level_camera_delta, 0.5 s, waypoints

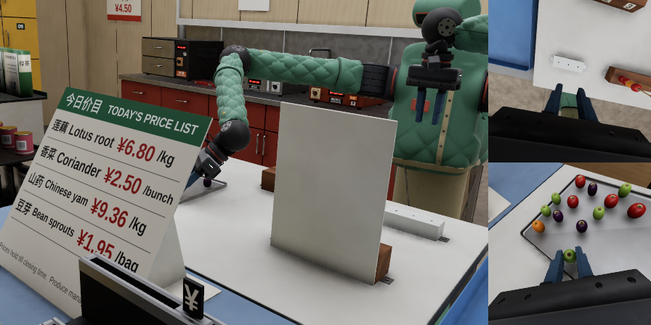R -154 439 1242, -70 71 -13, -19 0 98, 23. L 447 187 1101, 0 100 0, -78 0 63, 28. Base. Camera 476, 1 28 96, 100 -5 0

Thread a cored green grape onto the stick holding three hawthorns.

R562413493500489500498 L501499500 B500500500
